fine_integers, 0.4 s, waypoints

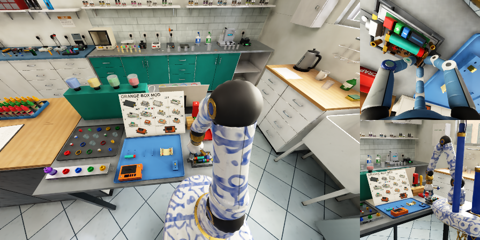R 358 29 34, 0 0 -100, -1 100 0, 19, tips 0 -18 147, 15 9 147, -15 9 147. Base. Camera 20 144 717, 68 -6 -73, -9 -100 0
35775,2895,3387,-119,31394,-15,1924,0,-1782,14651,1499,890,14668,-1517,892,14688,0,0,0

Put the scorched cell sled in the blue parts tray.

35778,2908,3427,-125,31385,-15,853,0,-1282,14651,1002,575,14675,-1017,592,14688,-11,9,0
